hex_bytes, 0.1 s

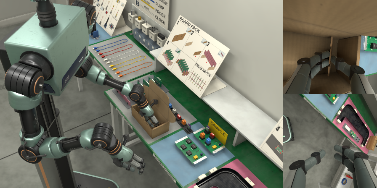R -24 1050 732, 49 87 2, 83 -46 -31, 20, tips 0 -19 145, 12 18 146, -12 18 146. L 74 1306 1196, 43 89 -17, 51 -39 -77, 0, tips 0 9 145, 12 -8 146, -12 -8 146. Base. Camera 1341, 0 67 75, 100 0 0

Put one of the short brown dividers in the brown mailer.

800800800800800800D6A800800800800800800800800800800800800800800800FFF800800800800800800800800800800800800
